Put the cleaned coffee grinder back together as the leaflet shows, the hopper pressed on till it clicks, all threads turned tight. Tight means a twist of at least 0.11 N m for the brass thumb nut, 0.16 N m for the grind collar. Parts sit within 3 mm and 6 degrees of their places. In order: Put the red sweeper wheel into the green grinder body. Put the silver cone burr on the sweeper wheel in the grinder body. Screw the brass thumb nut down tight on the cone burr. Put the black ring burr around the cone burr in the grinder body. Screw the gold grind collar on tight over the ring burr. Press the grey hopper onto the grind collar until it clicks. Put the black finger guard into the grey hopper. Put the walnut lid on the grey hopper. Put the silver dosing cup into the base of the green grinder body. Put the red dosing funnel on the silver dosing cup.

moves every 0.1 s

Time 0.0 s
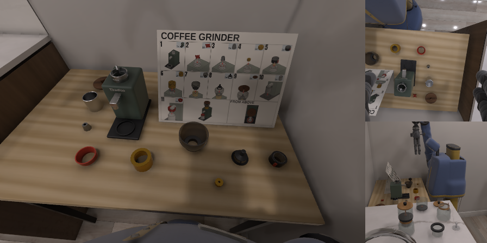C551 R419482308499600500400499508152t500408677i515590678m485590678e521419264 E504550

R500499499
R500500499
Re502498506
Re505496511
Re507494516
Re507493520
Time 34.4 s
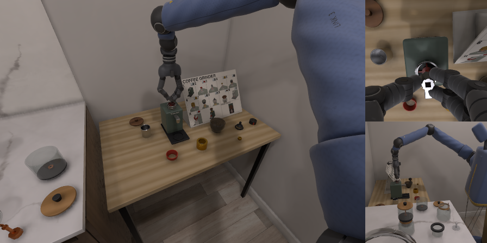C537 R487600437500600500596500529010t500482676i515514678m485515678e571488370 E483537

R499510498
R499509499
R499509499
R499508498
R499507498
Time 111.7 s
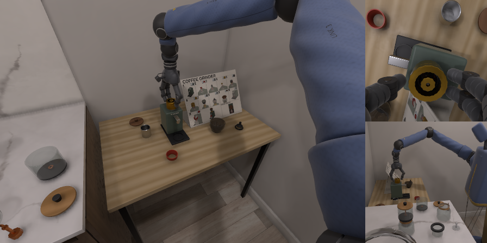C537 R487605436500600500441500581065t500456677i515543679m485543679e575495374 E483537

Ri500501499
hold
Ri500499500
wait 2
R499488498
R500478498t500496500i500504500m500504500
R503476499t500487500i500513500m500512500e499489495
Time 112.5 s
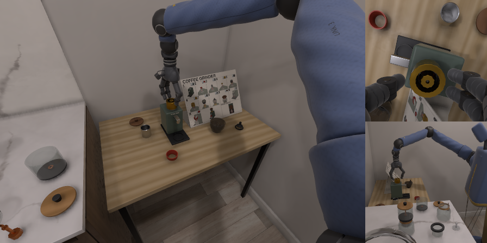C537 R487601436500600500441500581067t500455677i515544678m485544678e575493372 E483537

R510480499t500483500i500517500m500517500
R526482498500499500500
R543485498500498500500e529487486
R556493499500498500500e536485482
R561503497500498499500e542495485
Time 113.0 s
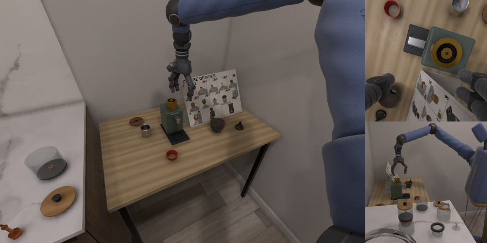C537 R504593436500600500439499579100t500438677i515560678m485561678e587485365 E483537

R561515497500498499500e545508490
R559524498500498500500e546519494
R555532498500498500500e545528497
R551537497500498500500e540529497
R547542497500498499500
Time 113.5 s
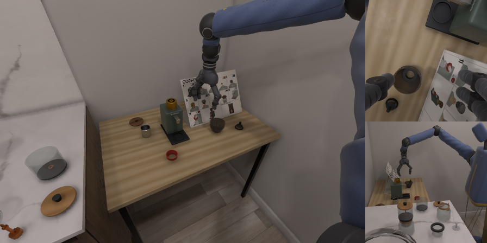C537 R535608435499600500436499577100t500438677i515560678m485561678e612494361 E483537

R543544497500498499500
R535541497
R528536497
R516526498
R507517498
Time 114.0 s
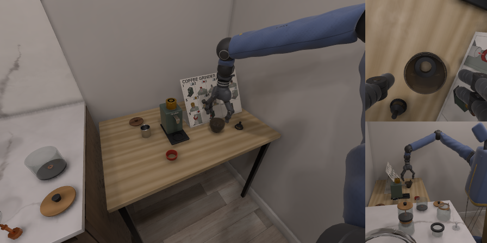C537 R552629434500600500434500576100t500438677i515560678m485561678e624507360 E483537

R501507499
hold
R499498499500499500500
hold
hold
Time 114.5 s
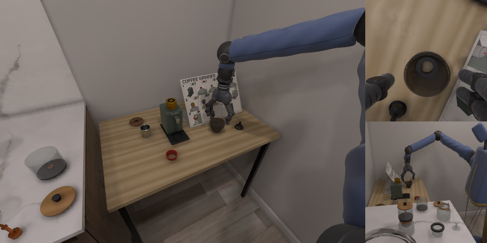C537 R553631434500600500434500575100t500438677i515560678m485561678e624508360 E483537

R500508499e505517504
R501518498e508528506
R502523498
R500518499
R498508498501500500500
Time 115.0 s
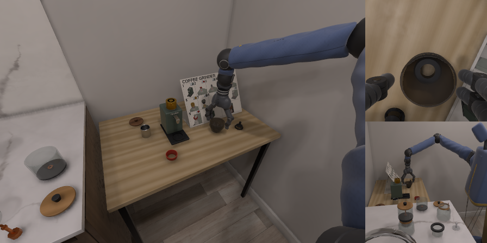C537 R554640434500600499434501575100t500438677i515560678m485561678e626516362 E483537

hold
hold
hold
Rt500506500i500496500m500495500
R500499499t500507500
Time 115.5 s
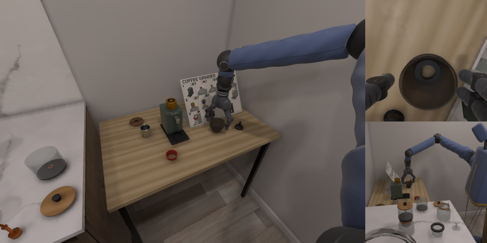C537 R554640434500600500434500575099t500439677i515560678m485560678e627517362 E483537

Ri500496500m500494500
Rt500502500i500495500m500494500
R499498499m500495500
Ri500495500m500495500
Rt500503500i500495500m500495500
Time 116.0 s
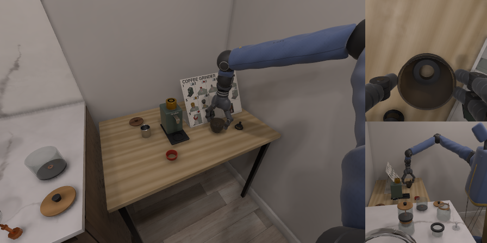C537 R554640434500600500434500575086t500444677i515553678m485552678e627517362 E483537

Rt500505500i500495500m500499500
Rt500499500i500495500
Rt500506500m500495500
Rt500518499i500487499m500485499
Rt500530495i500479497m500478497
Rt500532494i500476496m500476496
Rt500532494i500475496m500474496
Ri500474496
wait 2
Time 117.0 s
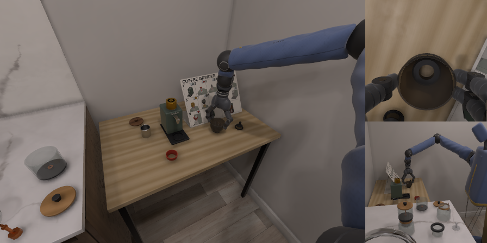C537 R554640434500600500434500575081t500447676i515550678m485550678e627517362 E483537

R498489499
R496479499
R490466500
R483456500e488480500
R474446500e481474502
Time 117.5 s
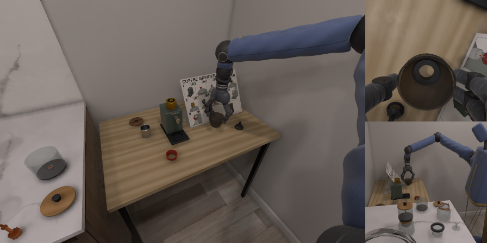C537 R550628434500600500434500575081t500447676i515550678m485550678e625511361 E483537

R468440501e476472503
R464440501e471472504
R461442501e466469503
R457445501e458460501
R453448500e454461501
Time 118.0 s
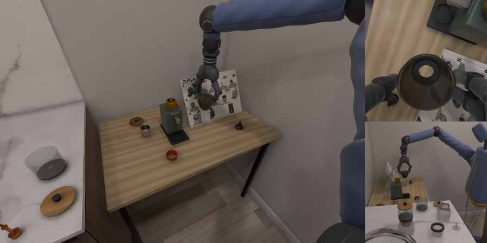C537 R530598435500600500434500575080t500447676i515550678m485550678e609492361 E483537

R448453500e452471504
R444460500e450481507
R439470501e446486509
R437481500e444491510
R443495499500500500500e448490506
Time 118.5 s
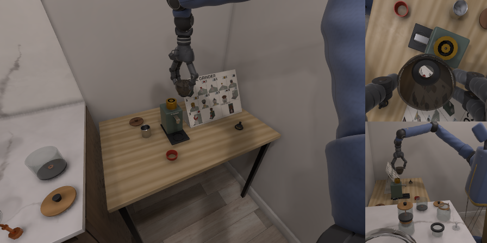C537 R500579437500600500434500575080t500447676i515549678m485550678e581480364 E483537

R454506499e458495505
R473511499
R489513498
R499507499
hold
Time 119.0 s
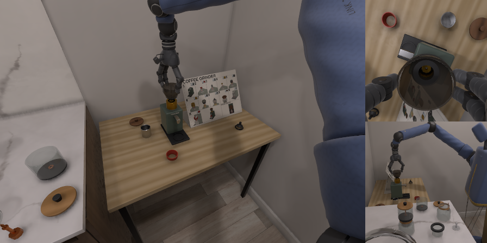C537 R487584437500600500434500575080t500447676i515549678m485550678e570480366 E483537

R499498498
hold
hold
R500499499
hold
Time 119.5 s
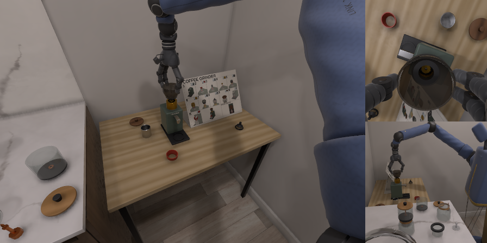C537 R487584437500600500434500575080t500447676i515549678m485550678e571480366 E483537

R501499499
hold
hold
hold
R498503498
R498507498
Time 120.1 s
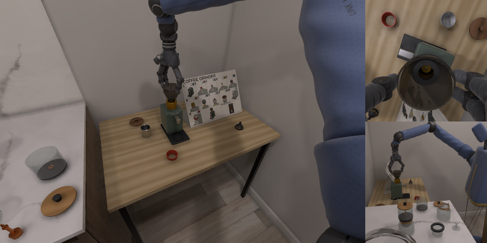C537 R487585437500600500434500575080t500447676i515549678m485550678e571481366 E483537

R499509499
R499508499
R499507498
R500505498
R500502499
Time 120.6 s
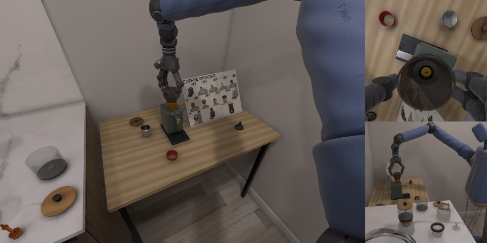C537 R487590436500600500434500575080t500448676i515549678m485550678e571483368 E483537

hold
hold
R500503499
R500506499
R500508499
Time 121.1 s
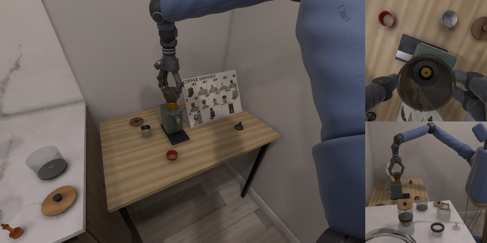C537 R487590437500600500434500575080t500448676i515549678m485550678e571484369 E483537

R500510499e498505503
R500513499
R500515499
hold
hold
R501511499
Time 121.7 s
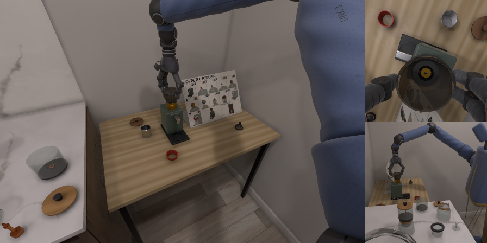C537 R487591438500600500434500575080t500447676i515549678m485550677e570484369 E483537

R501507499
R501504499
R501501499
R501498499
R501496499
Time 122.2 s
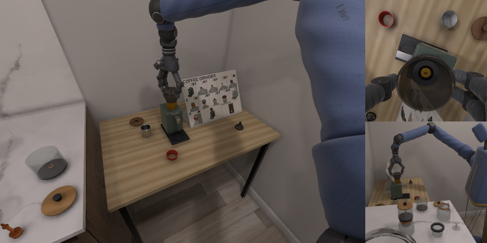C537 R487590437500600500434500575080t500447676i515549678m485550678e571483368 E483537

hold
R501496499
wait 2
Rt500517499i500488499m500487499
Rt500499500i500499500m500499500
Rt500498500i500501500m500501500
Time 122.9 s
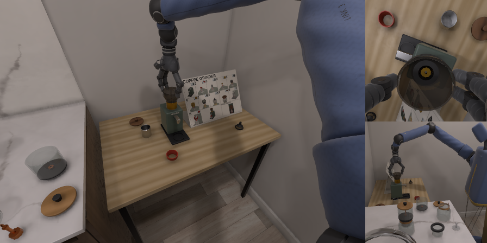C537 R487590436500600500434500575083t500445676i515550678m485551678e571483368 E483537

Rt500497500i500502500m500502500
Rt500497500i500503500m500503500
Rt500493500i500509500m500508500
Rt500495500i500510499m500508500
Ri500507499m500506500
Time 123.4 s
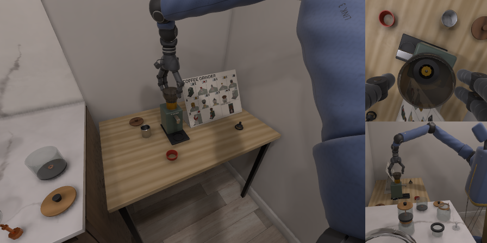C537 R487589437500600500434500575098t500439676i515560678m485559678e571483368 E483537

Ri500502500m500502500
hold
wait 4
R498498498
hold
hold
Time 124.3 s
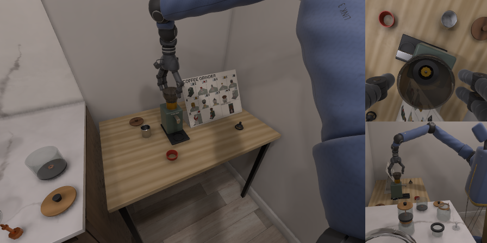C537 R487589437500600500434500575099t500438676i515560678m485560678e571483368 E483537

hold
R500488498t500509500i500492500m500492500
R500478498t500513500i500488500m500488500
R504474499i500489500m500488500e498489494
R513478500t500507500i500488500m500488500e504490493
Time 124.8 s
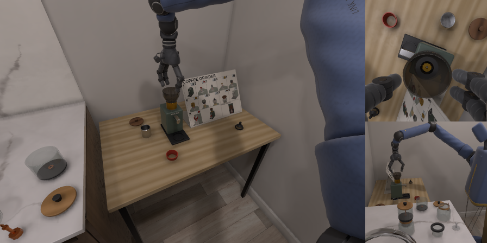C537 R488582437500600500434500575076t500450676i515549678m485549678e571479365 E483537

R531483502t500511500i500488500m500488500e518494493
R547489504t500511500i500488500m500488500e532499493
R558499505t500511500i500488500m500488500e540504494
R561510504t500512500i500488500m500488500e543509494
R560518503t500512500i500487500m500488500e543513495
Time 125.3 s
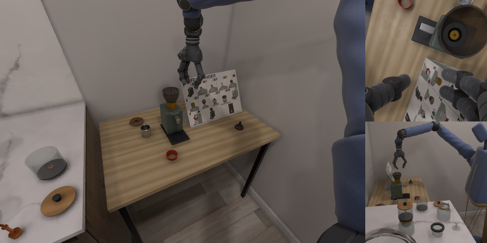C537 R516581439499600500434500575043t500466676i515532678m485531678e589478360 E483537

R558523503t500512500i500489500m500490500e541516496
R557527503t500505500i500494500m500495500e540519497
R556530503t500504500i500496500m500496500e538521496
R555532502t500506498i500494498m500495498e537522496
R554533502t500502500i500499500m500498500e535523495
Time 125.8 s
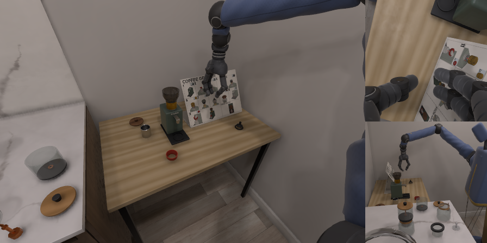C537 R546598441500600500434500575022t500477676i515521678m485522677e612488357 E483537

R553534502e533523495
R552536501m500501501e533527496
R551537502i500501500e536538498
R551539502e534539497
R550541502e530537496
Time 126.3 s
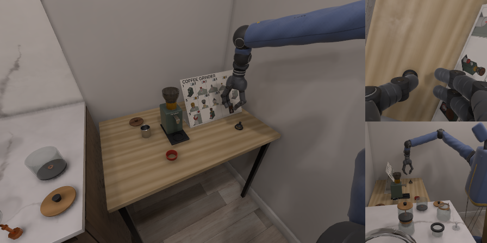C537 R577622442500600500434500575024t500476676i515522678m485522678e633507353 E483537

R547539502e528539496
R541536501
R533531500
R519521500e511522499
R508513499e508522501
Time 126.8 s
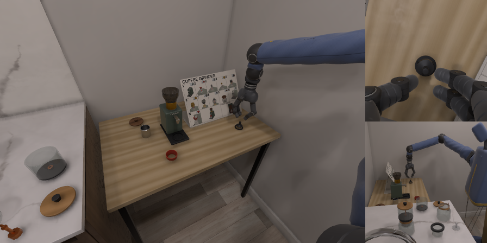C537 R592636443500600500434500575024t500476676i515522678m485522678e641518351 E483537

R502507499
R500501499
hold
hold
hold
hold
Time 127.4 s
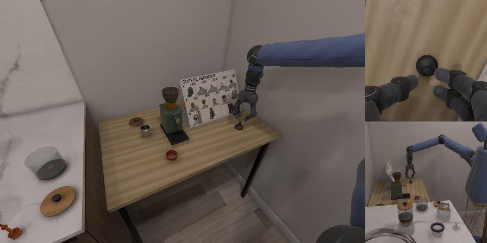C537 R592638443500600500434500575024t500476676i515522678m485522678e643521351 E483537

R499507498
R499516498
R500518498
R500514498
R499506498
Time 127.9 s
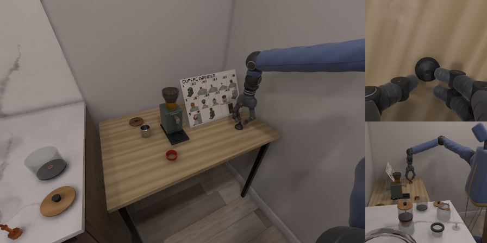C537 R592645443500600500434501575024t500476676i515522678m485522678e643525352 E483537

hold
R499498499
hold
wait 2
Rt500504500i500495500m500495500
hold
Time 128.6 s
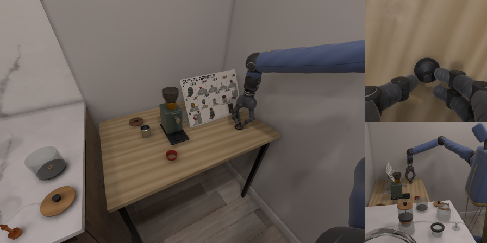C537 R592646443500600500434500575022t500477676i515522678m485522678e643525352 E483537

Rt500504500i500495500m500495500
Rt500504500i500495500m500495500
Rt500504500i500495500m500495500
Rt500504500i500495500m500495500
Rt500504500i500495500m500495500
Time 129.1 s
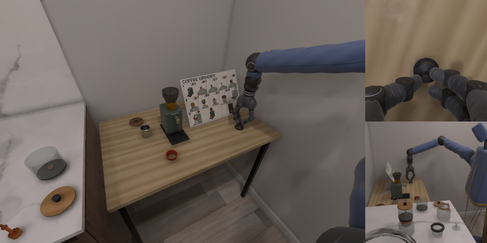C537 R592646443500600500434500575008t500483676i515514678m485514678e643525352 E483537

Rt500499500i500499500m500495500
Rt500499500m500494500
Rt500503499i500497499m500499499
Rt500508498i500494498m500497498
Rt500511496i500492497m500496497
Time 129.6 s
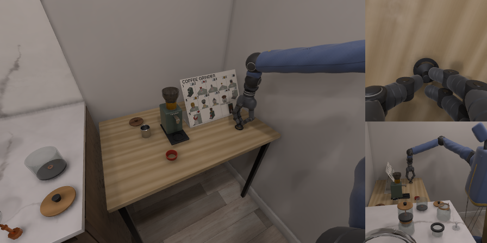C537 R592646443500600500434500575003t500485676i515513678m485508677e643525352 E483537

Ri500491497
Ri500490496m500496498
hold
Rm500499500
hold
R499494498
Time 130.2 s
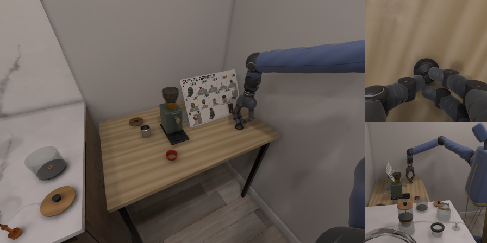C537 R592646443500600500434500575000t500487676i515513678m485504675e643525352 E483537

R498487498
R492477498e497491500
R484468498e493485501
R475458497e489482503
R467451496e485480505
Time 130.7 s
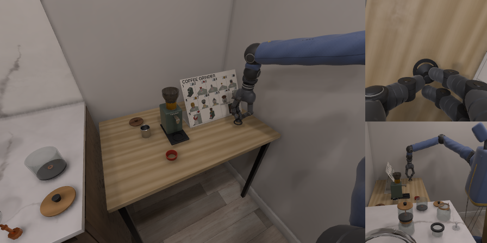C537 R586633442500600500434500575000t500487676i515513678m485504675e641519352 E483537

R461447495e480476507
R458446495e477475508
R455447496e474475509
R454450496e468465507
R453451495e464462506
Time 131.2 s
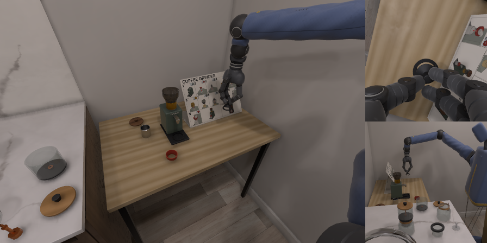C537 R564605440500600500434500575000t500487676i515513678m485504675e629503355 E483537

R451452495e462461504
R449456495e458462504
R447458495e458468505
R445461495e455468503
R443463496e451468502
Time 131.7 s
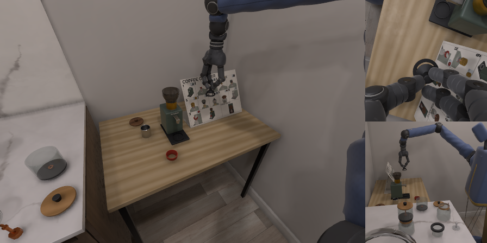C537 R536583439500600500434500575000t500487676i515513678m485504675e607482356 E483537

R441467496e451477505
R438473496e452486508
R437480496e449488508
R436487497e444485504
R440496496e449492505
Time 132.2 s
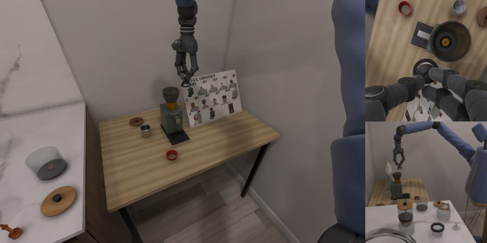C537 R503570438501600500434500575000t500487676i515513678m485504675e579471358 E483537

R450504497e462503509
R467510498e477510511
R484512499
R495509498
R499503498
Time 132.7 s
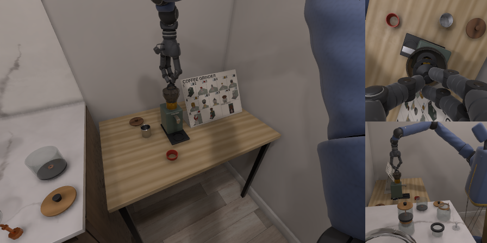C537 R488575438500600500434500575000t500487676i515513678m485504675e568472361 E483537

hold
hold
R498505499
R498511499t500507498i500489496
R498514499
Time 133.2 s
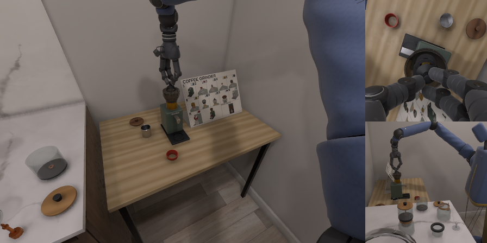C537 R488578438500600500434500575000t500487676i515513678m485504675e568474362 E483537

R499513499
R500514498
R500515498e501509506
R499515498
R499513498
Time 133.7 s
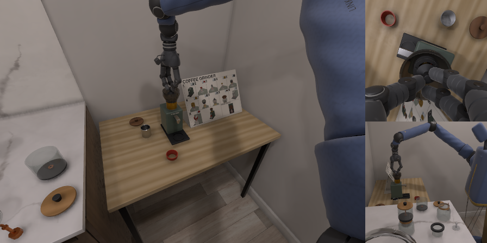C537 R488586438500600500434500575000t500487676i515513679m485504675e569478365 E483537

R499511499
R499508499
R499504498
hold
hold
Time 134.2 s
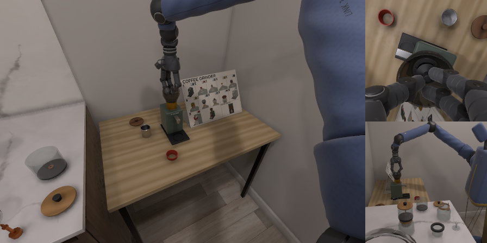C537 R488590438500600501434499575000t500487676i515513679m485504675e570480366 E483537

R499501499
Rt500505498i500492497
Rt500502499i500497499
Rt500499500i500501500m500501500
Rt500498500i500503500m500503500
